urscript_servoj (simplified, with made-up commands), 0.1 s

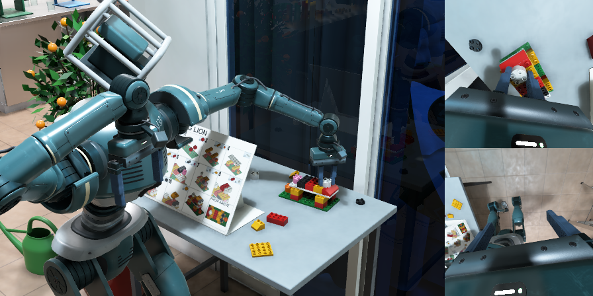R joints 130 54 -84 123 -48 107 -104, 278 -200 436, 0 1 -100, 1 -100 -1, 110. L joints 57 88 -79 70 97 -69 -68, 339 645 88, 1 0 -100, -75 -66 -1, 31. Torso joints 379. Base. Camera 1008 -970 988, -51 76 -41, 83 55 -3
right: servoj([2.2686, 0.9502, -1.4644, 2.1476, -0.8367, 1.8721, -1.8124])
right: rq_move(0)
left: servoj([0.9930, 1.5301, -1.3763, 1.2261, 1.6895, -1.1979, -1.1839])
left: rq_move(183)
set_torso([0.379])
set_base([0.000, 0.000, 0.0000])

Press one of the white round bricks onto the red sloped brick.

right: servoj([2.2682, 0.9342, -1.4669, 2.1371, -0.8374, 1.8714, -1.8085])
left: servoj([0.9707, 1.5020, -1.3932, 1.1894, 1.7060, -1.1658, -1.2025])
left: rq_move(255)
set_torso([0.378])
set_base([0.000, 0.000, -0.0002])
